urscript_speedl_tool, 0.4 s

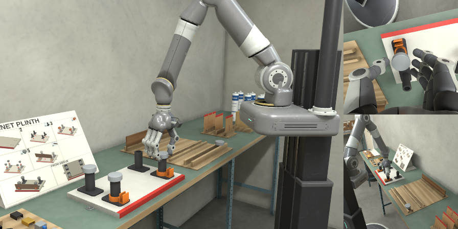R -34 422 1271, -2 100 -1, -74 -2 -67, 59, tips 0 -42 176, 30 39 178, 0 40 179, -30 39 178. Base. Camera 535, 0 20 98, 100 -1 0

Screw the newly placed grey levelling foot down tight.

speedl(in_tool([0.000, 0.003, 0.000, 0.00, 0.05, -2.21]), a=5)
rq_move(157)
set_thumb([0.000, 0.000, 0.000])
set_index([0.000, 0.000, 0.000])
set_middle([0.000, 0.000, 0.000])
set_ring([0.000, 0.000, 0.000])
set_base([0.000, 0.000, 0.000])
